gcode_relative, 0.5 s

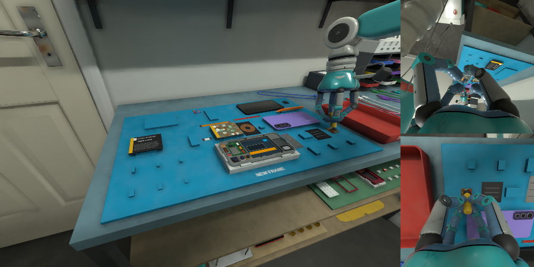R 327 -555 42, -36 11 -93, 79 57 -24, 7, tips 0 -10 122, 11 0 122, 0 11 122, -10 0 122. L 356 124 158, -7 -41 -91, 63 68 -36, 6, tips 0 0 123, 19 0 91, 0 -19 91, -19 0 91. Base. Head -27 35. Camera 155 -39 259, 73 -37 -57, -45 -89 0

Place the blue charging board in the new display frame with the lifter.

T1 G91 G1 X2.1 Y2.9 Z16.9 A0.1 B0.1 C0.2 S0.0
